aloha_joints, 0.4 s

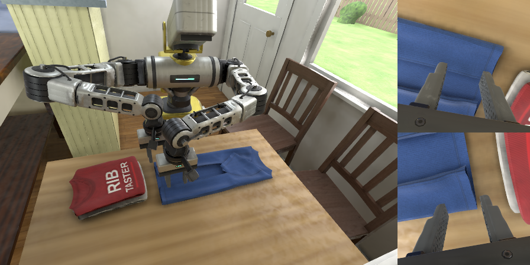R joints 109 44 -106 128 -83 77 -104, 337 -130 846, 3 4 -100, 10 -99 -4, 42. L joints 97 -5 -95 64 100 -90 -105, 455 -81 854, -4 3 -100, 10 -99 -3, 42. Torso joints 283. Base. Camera 853 -151 1395, -74 23 -64, 23 97 9
[1.689, -0.092, -1.657, 1.119, 1.751, -1.577, -1.834, 0.39, 1.897, 0.769, -1.854, 2.234, -1.444, 1.345, -1.822, 0.38, 0.283, 0.000, 0.000, 0.000]

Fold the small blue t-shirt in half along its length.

[1.650, -0.243, -1.670, 0.933, 1.723, -1.581, -1.867, 0.39, 1.873, 0.777, -1.864, 2.238, -1.473, 1.322, -1.824, 0.38, 0.283, 0.000, 0.000, 0.000]
